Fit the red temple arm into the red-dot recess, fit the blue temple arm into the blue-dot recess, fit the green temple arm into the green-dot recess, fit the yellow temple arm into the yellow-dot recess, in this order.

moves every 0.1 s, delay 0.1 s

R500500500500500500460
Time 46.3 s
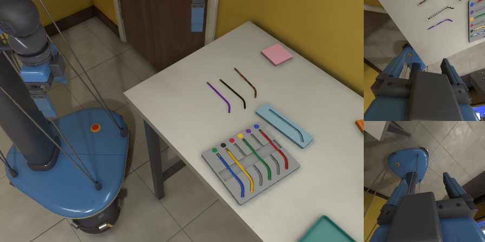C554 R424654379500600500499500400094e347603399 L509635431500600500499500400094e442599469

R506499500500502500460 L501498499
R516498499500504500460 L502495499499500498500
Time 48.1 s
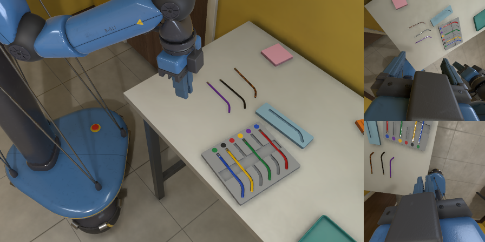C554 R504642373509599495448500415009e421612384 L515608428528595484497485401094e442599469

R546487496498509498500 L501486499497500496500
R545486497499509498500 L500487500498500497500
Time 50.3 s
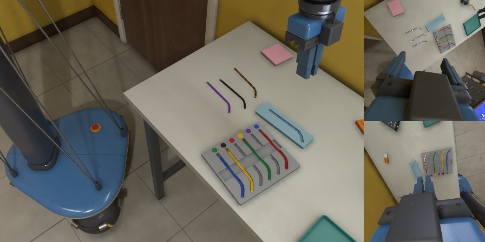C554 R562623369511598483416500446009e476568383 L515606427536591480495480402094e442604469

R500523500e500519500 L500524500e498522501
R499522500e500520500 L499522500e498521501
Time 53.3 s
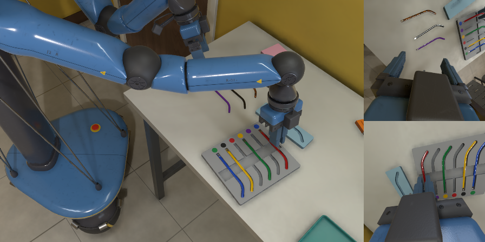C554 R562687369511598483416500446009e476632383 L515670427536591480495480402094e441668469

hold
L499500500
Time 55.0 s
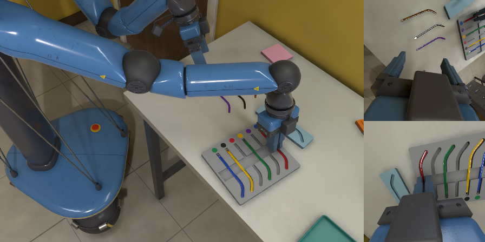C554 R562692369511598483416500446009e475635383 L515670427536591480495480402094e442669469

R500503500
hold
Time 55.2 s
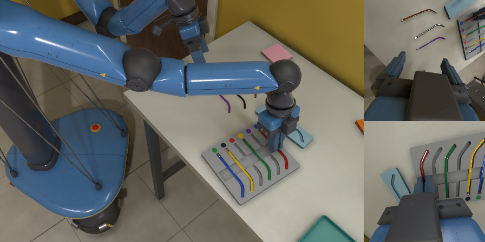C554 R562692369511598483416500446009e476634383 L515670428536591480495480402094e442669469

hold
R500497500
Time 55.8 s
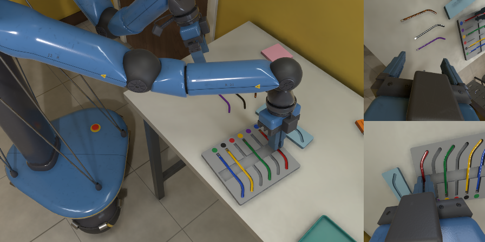C554 R562690369511598483416500445009e476635383 L515670428536591480495480402094e442669469

hold
R499502499
R498505499
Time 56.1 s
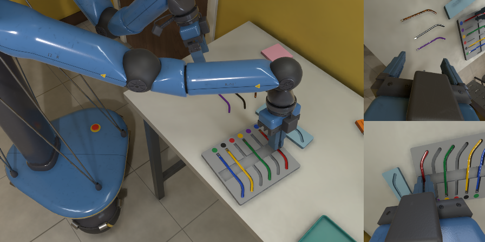C554 R562690369511598483416500446009e476634383 L515670428536591480495480402094e442669469

R499506500
R499504500
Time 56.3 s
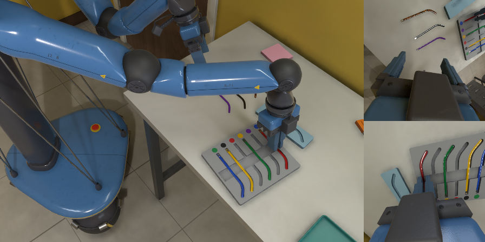C554 R562691369511598483416500446009e475635383 L515670428536591480495480402094e442669469

R498502499
R497502498
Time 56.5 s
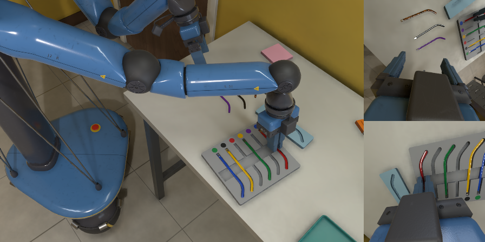C554 R562692369511598483416500446009e475635383 L515670428536591480495480402094e442669469

R498500499
R500498500
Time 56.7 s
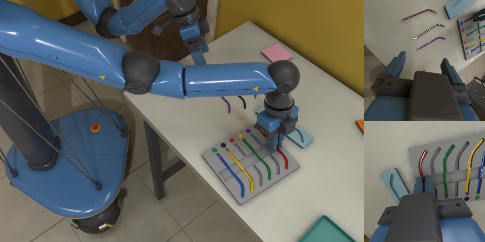C554 R561692369512598483416500445009e475636383 L515670428536591480495480402094e442669469

R502499501
R503500502
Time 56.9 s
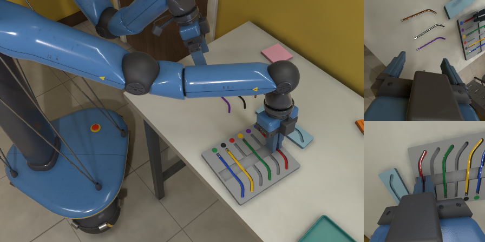C554 R561692369511598483416500446009e475636383 L515670428536591480495480402094e442669469

R502501502
R501502501
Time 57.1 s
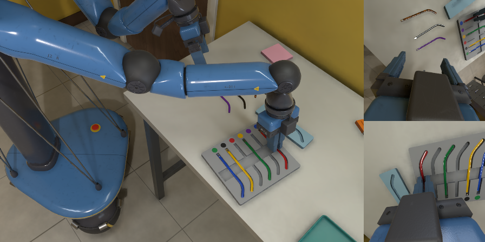C554 R562692369511598483416500446009e476635383 L515670427536591480495480402094e442669469

R500503500
hold
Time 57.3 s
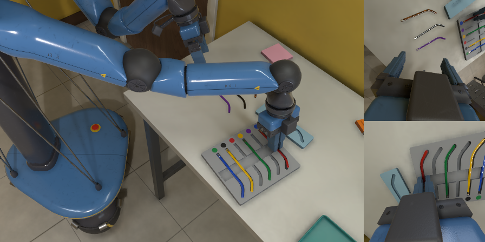C554 R562692369511598483416500446009e476634383 L515670428536591480495480402094e442669469

hold
hold
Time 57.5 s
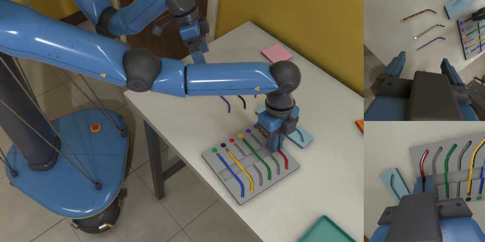C554 R562693369511598483416500446009e476634383 L515670428536591480495480402094e442669469

R500500500500500500492
hold
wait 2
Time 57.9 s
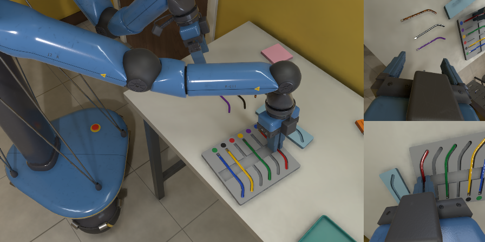C554 R562693369511598483416500446009e476634383 L515670428536591480495480402094e442669469

hold
hold
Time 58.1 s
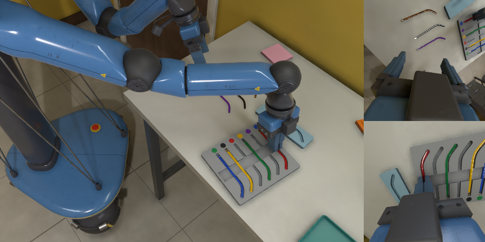C554 R562693369511598483416500446005e476634383 L515670428536591480495480402094e442669469

R499499500
R499494500
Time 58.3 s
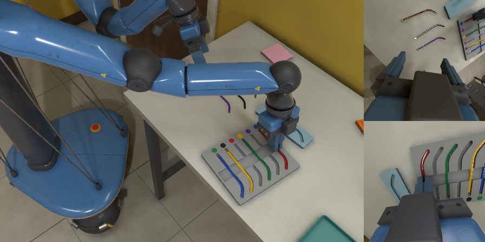C554 R562693369511598483416500446005e476634383 L515670428536591480495480402094e442669469

R499489500
R496488497
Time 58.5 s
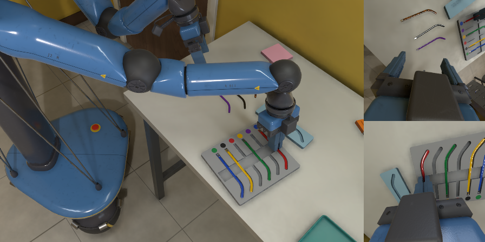C554 R562691369511598483416500445005e476635383 L515670427536591480495480402094e442669469

R490491493
R481494488
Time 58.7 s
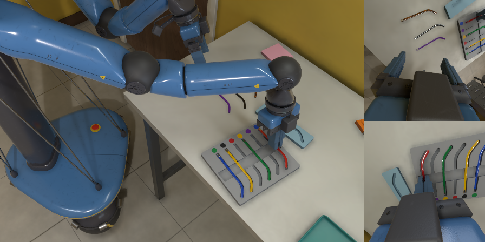C554 R561689368511598483416500445005e475636383 L515670428536591480495480402094e442669469

R474496484
R471499482
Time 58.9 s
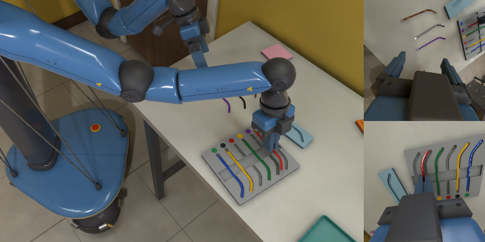C554 R556688365512598483416500445005e472642382 L515670428536591480495480402094e442669469

R472501483
R477504486
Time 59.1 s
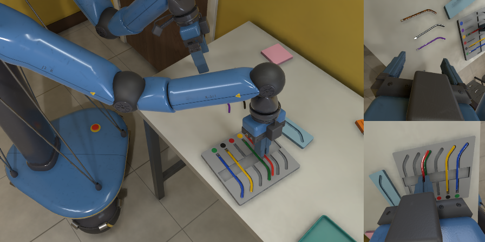C554 R550687361512598483416501445005e467649380 L515670427536591480495480402094e442669469

R485505490
R493504495
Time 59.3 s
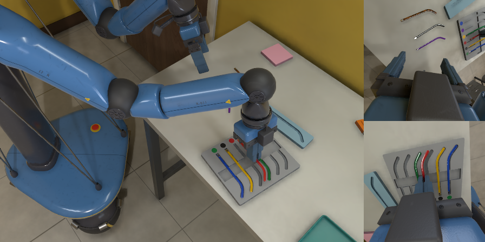C554 R546688359512598483416501445005e463653378 L515670427536591480495480402094e442669469

hold
R499500500
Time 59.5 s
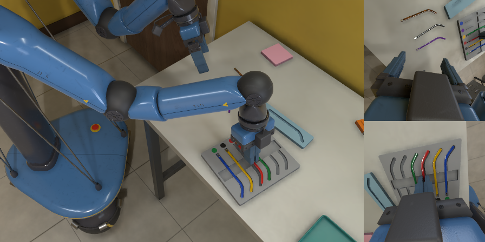C554 R544689357511598483416500445005e462655378 L515670428536591480495480402094e442669469

hold
hold
R499504500
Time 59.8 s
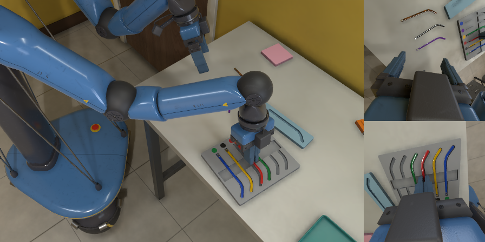C554 R544689357511598483416500446005e462655378 L515670428536591480495480402094e442669469

R499508500
R499509500
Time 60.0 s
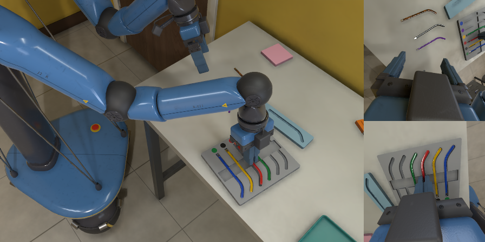C554 R544690357511598483416500446005e462655378 L515670428536591480495480402094e442669469

R500506500
R500503500
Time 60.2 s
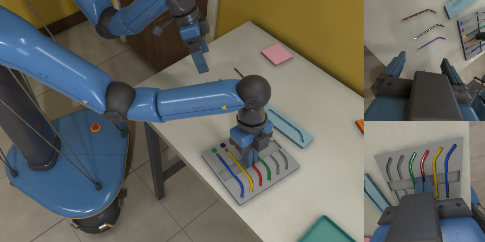C554 R544692357511598483416500446005e461656378 L515670428536591480495480402094e442669469

hold
hold
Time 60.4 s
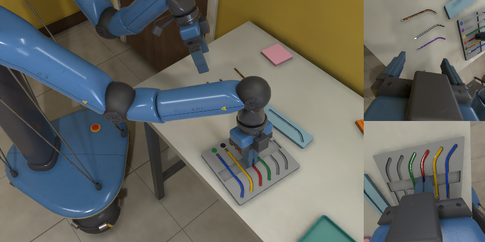C554 R544693357511598483416500446005e461656378 L515670428536591480495480402094e442669469

R500500500500500500510
R500500500500500500509
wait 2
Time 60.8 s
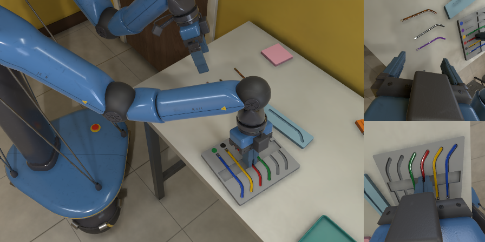C554 R544693357511598483416500446006e461656378 L515670428536591480495480402094e442669469

R500499500
R500494500
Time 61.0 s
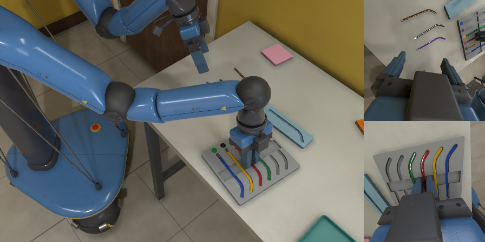C554 R544693357511598483416500446014e461656378 L515670428536591480495480402094e442669469

R499488500
R494487497
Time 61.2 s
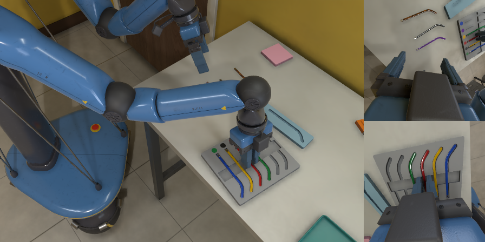C554 R544692357511598483416500446014e461656378 L515670428536591480495480402094e442669469

R488490493
R481495488
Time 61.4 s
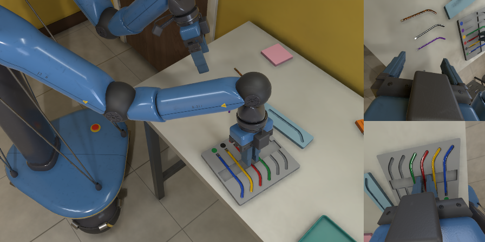C554 R543689357511598483416500446014e461656377 L515670428536591480495480402094e442669469

R476498485
R478502486
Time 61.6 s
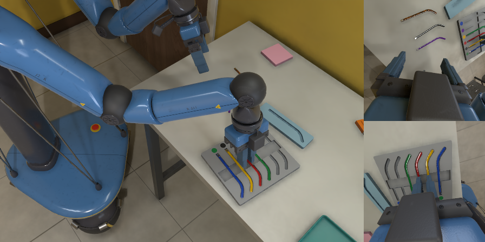C554 R540688355511598483416500445014e458658376 L515670428536591480495480402094e442669469

R484505490
R491504495
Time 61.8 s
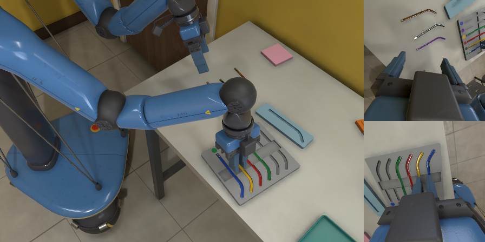C554 R534688351512598483416500445014e455661375 L515670427536591480495480402094e442669469

hold
hold
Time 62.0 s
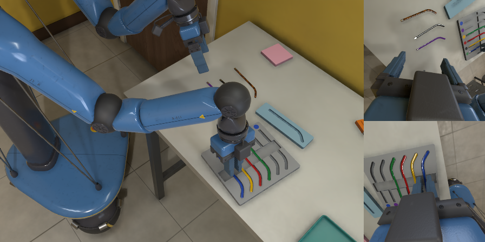C554 R532689350512598483416500446014e453663374 L515670427536591480495480402094e442669469

hold
R500505500
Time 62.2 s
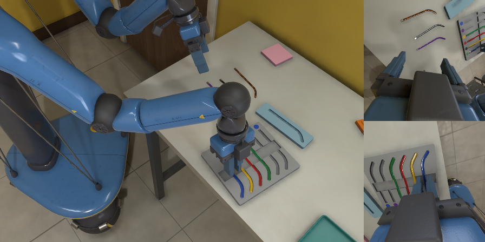C554 R532689350511598483416500446014e453663375 L515670428536591480495480402094e442669469

R500509500
R500509500
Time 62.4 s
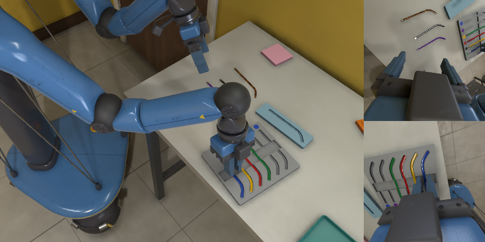C554 R532690350511598483416500446014e453663375 L515670428536591480495480402094e442669469

R500506500
hold
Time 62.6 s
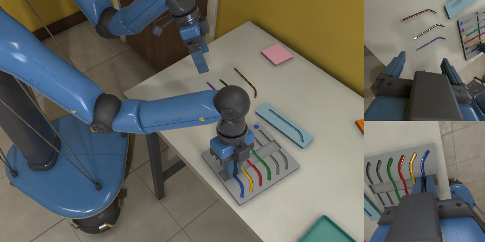C554 R532692350511598483416500446014e452664375 L515670427536591480495480402094e442669469

hold
hold
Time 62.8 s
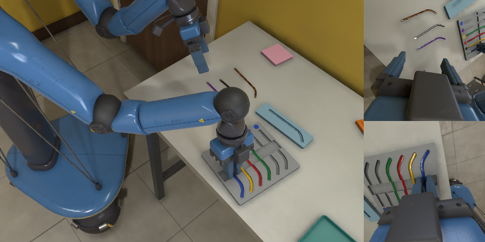C554 R532693350511598483416500446014e452664375 L515670428536591480495480402094e442669469

R500500500500500500486
hold
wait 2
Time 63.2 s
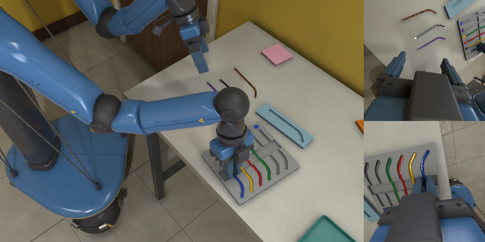C554 R532693350511598483416500446012e452664375 L515670428536591480495480402094e442669469

hold
hold
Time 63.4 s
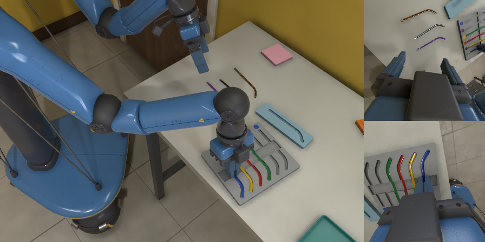C554 R532693350511598483416500446005e452664375 L515670428536591480495480402094e442669469

R500496500
R500490500
R503488502
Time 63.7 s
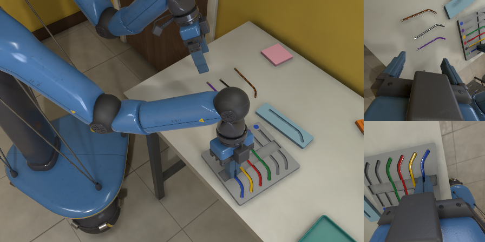C554 R532692350511598483416500446005e452664375 L515670428536591480495480402094e442669469

R508491505
R517494511
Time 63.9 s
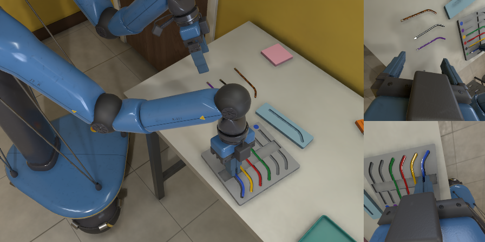C554 R532690350511598483416500446005e453663375 L515670427536591480495480402094e442669469

R527495517
R534496522
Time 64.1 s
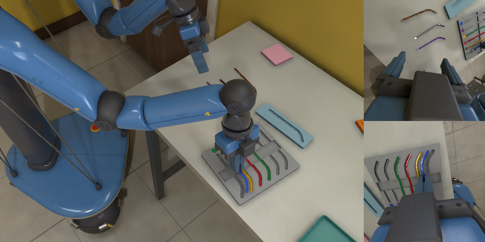C554 R536688352511598483416500446005e456660375 L515670427536591480495480402094e442669469

R539498525
R540499525
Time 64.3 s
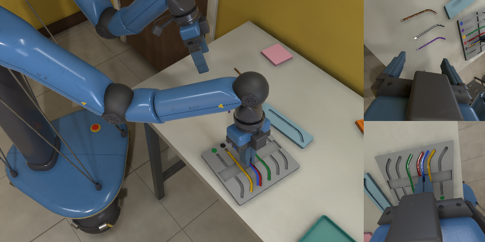C554 R543688357511598483416499446005e462655377 L515670427536591480495480402094e442669469

R537500523
R530502518
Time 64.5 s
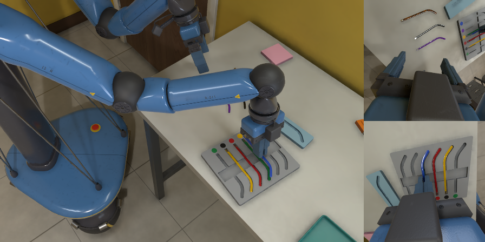C554 R552688363510598483416499446005e468647380 L515670428536591480495480402094e442669469

R520504513500500499500
R511503507
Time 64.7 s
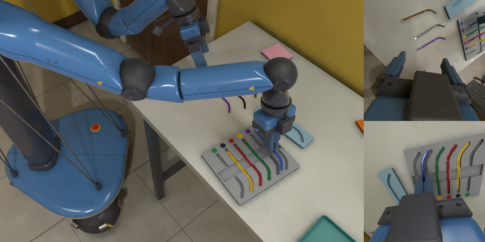C554 R559688367510598483416499446005e474638382 L515670428536591480495480402094e442669469

hold
hold
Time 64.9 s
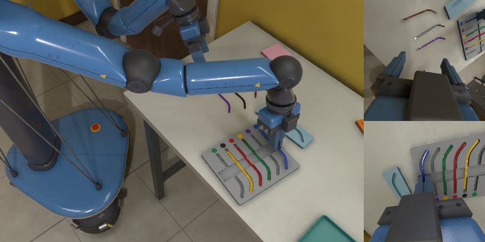C554 R562689369511598482416499446005e476634383 L515670428536591480495480402094e442669469

R500500500
hold
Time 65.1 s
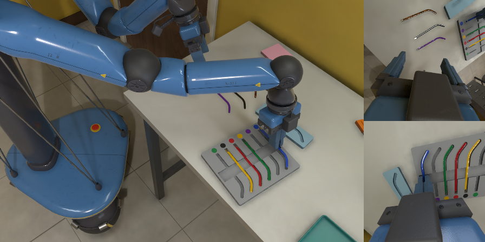C554 R562689369511598483416500446005e476634383 L515670428536591480495480402094e442669469

hold
R500504500
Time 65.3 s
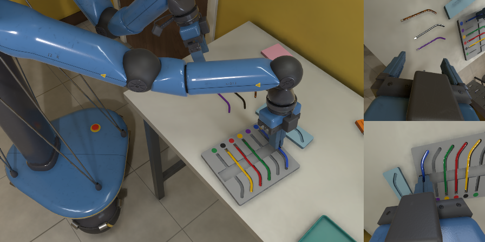C554 R562689369511598483416500446005e476634383 L515670428536591480495480402094e442669469

R500508500
R500508500
